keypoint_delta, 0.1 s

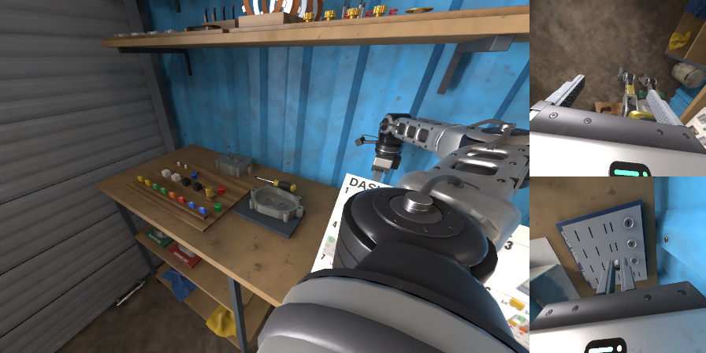R 377 380 557, 0 100 0, 54 0 84, 11. L -413 152 -186, 0 100 0, 53 0 85, 110. Base. Head -58 32. Camera 506, 0 53 85, 100 0 0

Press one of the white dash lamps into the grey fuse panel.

R521506505506500509495500491 L500500500 B500500500 E501500
